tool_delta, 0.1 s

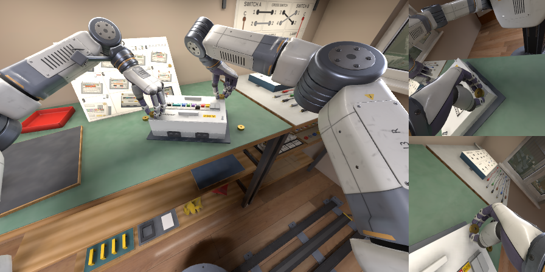R 70 240 529, 0 100 0, 84 0 53, 21, tips 15 28 125, 24 65 125, 6 64 126, -10 40 66, -22 39 59. L -171 240 395, 0 100 -1, -93 0 36, 20, tips 15 -28 125, 24 -63 126, 6 -64 126, -10 -40 66, -22 -39 59. Base. Head -2 41. Camera 336, 0 66 75, 100 0 0

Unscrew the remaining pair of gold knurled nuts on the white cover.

R500500500500500489485t500505499i500498500m500497499r500500499l500500500 L500500500500500489485t501493498i499504499m500502500r500500500l501500499
